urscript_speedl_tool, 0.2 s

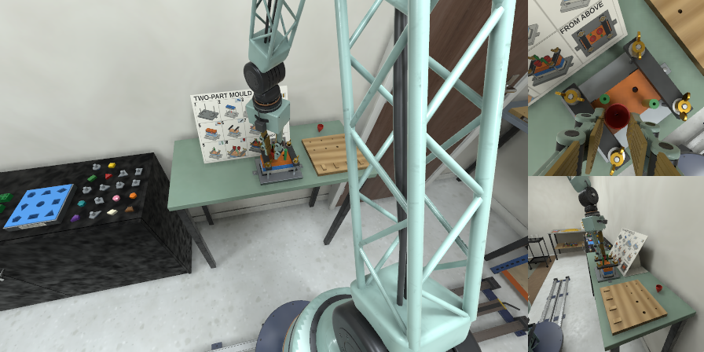R 35 590 629, 10 98 15, 84 0 -55, 31. Camera 726, 0 76 64, 100 0 0

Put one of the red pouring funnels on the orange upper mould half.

speedl(in_tool([-0.003, 0.007, 0.007, 0.00, 0.00, 0.00]), a=5)
rq_move(216)
